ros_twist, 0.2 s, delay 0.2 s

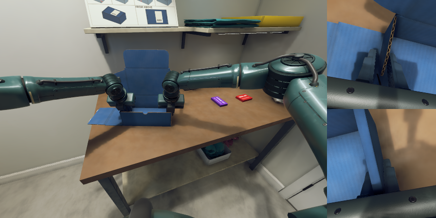R 573 -116 24, 33 -6 -94, -17 -98 1, 9. L 632 96 32, 49 -8 -87, -15 -99 0, 20. Base. Head -9 36. Camera 115 -13 392, 80 -12 -59, -15 -99 0

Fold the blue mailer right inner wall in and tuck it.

right_twist: {linear: {x: 0.000, y: 0.000, z: 0.000}, angular: {x: 0.00, y: 0.00, z: 0.00}}
right_gripper: {position: 0.007}
left_twist: {linear: {x: -0.041, y: 0.135, z: 0.154}, angular: {x: 0.13, y: 0.82, z: 0.01}}
left_gripper: {position: 0.020}
cmd_vel: {linear: {x: 0.000, y: 0.000}, angular: {z: 0.00}}
head: {pan: 0.00, tilt: 0.00}
